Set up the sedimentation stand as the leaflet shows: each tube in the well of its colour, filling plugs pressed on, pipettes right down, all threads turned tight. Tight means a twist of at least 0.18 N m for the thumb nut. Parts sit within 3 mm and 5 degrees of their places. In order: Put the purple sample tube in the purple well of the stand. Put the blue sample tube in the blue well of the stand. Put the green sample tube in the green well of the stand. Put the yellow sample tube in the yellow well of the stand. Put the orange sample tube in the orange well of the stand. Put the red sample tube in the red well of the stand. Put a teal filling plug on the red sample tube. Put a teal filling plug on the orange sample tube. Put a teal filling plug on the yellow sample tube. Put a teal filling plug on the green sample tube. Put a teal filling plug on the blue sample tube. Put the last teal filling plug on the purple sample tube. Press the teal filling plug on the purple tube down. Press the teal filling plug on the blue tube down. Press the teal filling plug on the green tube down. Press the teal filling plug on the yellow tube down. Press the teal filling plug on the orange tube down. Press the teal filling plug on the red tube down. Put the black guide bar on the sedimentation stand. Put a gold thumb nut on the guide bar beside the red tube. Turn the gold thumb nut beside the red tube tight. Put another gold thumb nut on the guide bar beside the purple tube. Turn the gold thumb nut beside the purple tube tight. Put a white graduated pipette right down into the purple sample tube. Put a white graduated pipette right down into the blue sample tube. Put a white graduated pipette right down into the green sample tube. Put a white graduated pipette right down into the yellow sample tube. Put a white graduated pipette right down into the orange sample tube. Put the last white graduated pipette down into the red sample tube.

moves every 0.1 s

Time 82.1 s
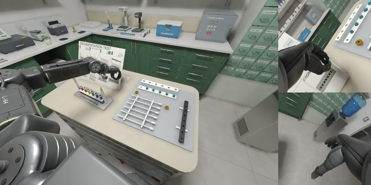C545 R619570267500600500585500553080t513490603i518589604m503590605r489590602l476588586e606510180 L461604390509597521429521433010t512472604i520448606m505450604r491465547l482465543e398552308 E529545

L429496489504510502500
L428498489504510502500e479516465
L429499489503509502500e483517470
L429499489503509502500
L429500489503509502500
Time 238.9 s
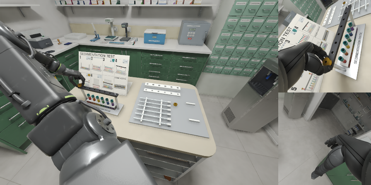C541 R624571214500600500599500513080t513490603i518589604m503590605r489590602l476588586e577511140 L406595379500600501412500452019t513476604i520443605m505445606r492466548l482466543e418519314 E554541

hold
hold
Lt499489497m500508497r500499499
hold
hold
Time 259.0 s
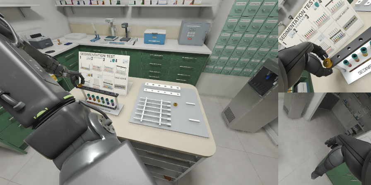C541 R624571214501600500599499513080t513490603i518589604m503590605r489590602l476588586e577511141 L406595380500600500479500402032t512483605i520439605m505438605r492466555l483468550e423506305 E554541

L500500497500427501500
L500500497500431501500
L500500498500439501500
L501501499500449501500
L500501499500466501500
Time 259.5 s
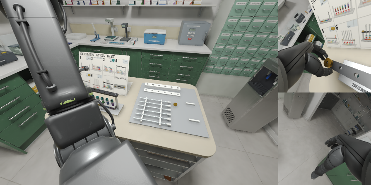C541 R624571214501600500599499513080t513490603i518589604m503590605r489590602l476588586e577511141 L406595379501600500564499423032t512483605i520439605m505438605r492466555l482467550e451497320 E554541

L500501499500481501500
hold
hold
hold
hold
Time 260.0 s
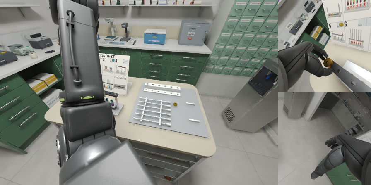C541 R624571214501600500599499513080t513490603i518589604m503590605r489590602l476588586e576511140 L406595379500600500576500435032t512483605i520439605m505438605r492466555l482467550e463500327 E554541

L501501500t501496500i500503500m500503500
L500502500t501494500i500506500m500505500
Lt500494500m500505500
L499501499t500494500i500506500m500505500
Lt500498500i500501500m500501500
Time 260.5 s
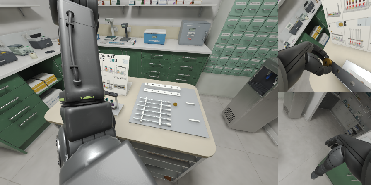C541 R624571214500600500599500513080t513490603i518589604m503590605r489590602l476588586e576511140 L406596379500600500576500435022t513478605i520444606m505444605r492466555l482467550e462500327 E554541

L499500499500502500500t500494498i499503499m500501499r500500499
L499500499500510500500t501489496i499505498m500503498r500500498l500500498
L499500499500520500500t501488496i499506498m500504498r500500497
L499500499501534499500l501500498
L498500499501546499500t501488497i499506498m500504499r500500498l501500498
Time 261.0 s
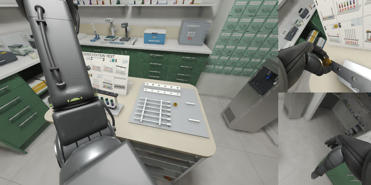C541 R624571214500600500599500513080t513490603i518589604m503590605r489590602l476588586e576511140 L406596379500600499563500422019t513477604i520444605m505445604r492466553l482467548e449497319 E554541

L499500499501554500500r500500498
L499500499501558500500r500500498l500500498e436520461
L499500499500560500500
L499500499500561500500t499488497r500500498l500500498
L499500499500561500500
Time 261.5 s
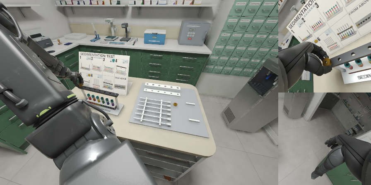C541 R624571214500600500599500513080t513490603i518589604m503590605r489590602l476588586e577511141 L406596380500600500490500400019t514477604i520445605m505445605r492467550l482467545e424504305 E554541

L499500498500561500500
L499500498500561500500r499499498l500499499e476539511
L499500499500561500500
L499500499500557500500
L499500498499550500500
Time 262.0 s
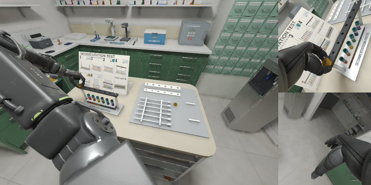C541 R624571214500600500599500513080t513490603i518589604m503590605r489590602l476588586e577511141 L406596380500600501420500441019t513476604i520444605m505445605r491466548l482466544e415519309 E554541

L499500498499535500500t499489497i499507499r500499499l500499499
hold
hold
hold
hold
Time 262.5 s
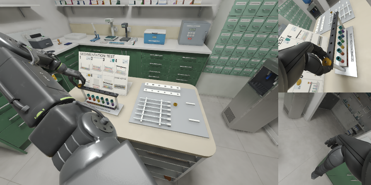C541 R624571214500600500599500513080t513490603i518589604m503590605r489590602l476588586e576511140 L406596379500600501405500468019t512476604i520444606m505444605r492465547l482465543e415525314 E554541

hold
Lt500492498i499505499r500499500
Lt500497500i500502500m500501500
Lt500501500i500499500m500499500r500501500
Lt500501500m500499500r500501500
Lt500502500i500498500m500498500
Lt500503500i500497500m500498500
Lt500505500i500494500m500495500r500500501l500500501
Lt500505500m500495500r500500503l501502502
Li500495500m500497500r500501503l500502504
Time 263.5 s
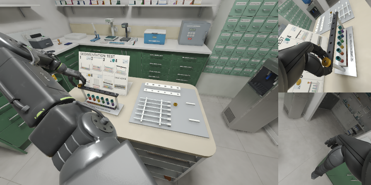C541 R624571214501600500599499513080t513490603i518589604m503590605r489590602l476588586e577511141 L406596379500600500405500468030t512481604i520440605m505438605r492465548l482466544e415526314 E554541

Li500496500m500501500r500501506l500501503
L501500500500498500500t501501500m500501500
L500499500500487500500l501500501
L500498499500474500500r500500502l500500501
L500498499500457500500l500500501
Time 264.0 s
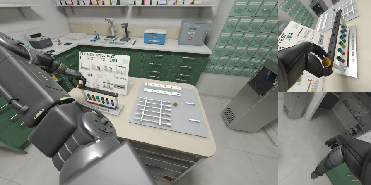C541 R624571214501600500599499513080t513490603i518589604m503590605r489590602l476588586e577511140 L406596379500600500409500458033t513483604i520437605m505438605r492467554l482467547e415523312 E554541

L500498498500444500500l500500501
L501498498500435500500i500500501l500500501
L501498498500430500500i500502500l500500501
L501498498500427500500l501500502
L500498498500426500500
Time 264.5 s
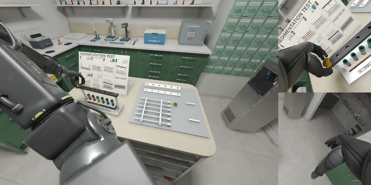C541 R624571214501600500599499513080t513490603i518589604m503590605r489590602l476588586e577511141 L406596380501600500473500404033t513483604i520437605m505438605r492467555l482467549e421507305 E554541

L500499498500426501500
L500499498500428501500
L500500498500435501500
L500500498500443501500
L500500499501457501500
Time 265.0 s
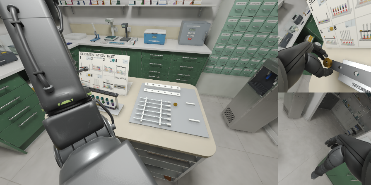C541 R624571214501600500599499513080t513490603i518589604m503590605r489590602l476588586e577511141 L406595379501600499562499421033t513483604i520438605m505438605r492467555l483467550e449497319 E554541

L500501500501473501500
hold
hold
L499499498500499500500
hold
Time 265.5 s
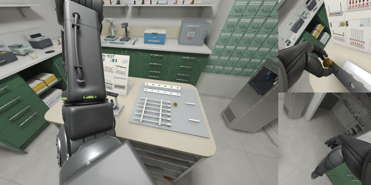C541 R624571214501600500599499513080t513490603i518589604m503590605r489590602l476588586e576511140 L406596379500600500579500438033t513483604i520438605m505438605r492467555l483467550e465501329 E554541

L500499499
hold
L499500499t500495500i500505500m500505500
L499501499i500510500
Li500505500m500505500
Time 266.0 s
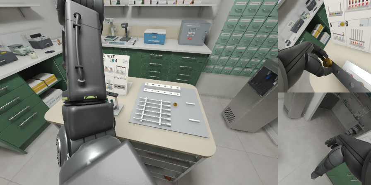C541 R624571214500600500599500513080t513490603i518589604m503590605r489590602l476588586e576511140 L406596379500600500578500438025t513480604i520442605m505442605r492467555l483467550e465501329 E554541

L500501499t500496500i500505500m500505500
Lt500499500i500501500m500501500
Lt500495499i499504499m500502499r500499499l500500499
L499500499500506500500t501494499r500500497l500500498
L499500499500515500500t501493498i499505498m500503498
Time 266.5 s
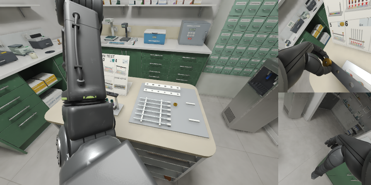C541 R624571214500600500599500513080t513490603i518589604m503590605r489590602l476588586e576511140 L406596379500600500578500437021t513478604i520445605m505445605r492466554l482467549e464501328 E554541

L499500499500529500500m500502499l500500498
L499500498500542500500t500492498i500506499m500503499r500500498l500500498
L499500499500553500500r500500498
L499500499501559500500r500500498l501499498
L499500499501562500500t499491498i499507498m500504499r500500498e435525461
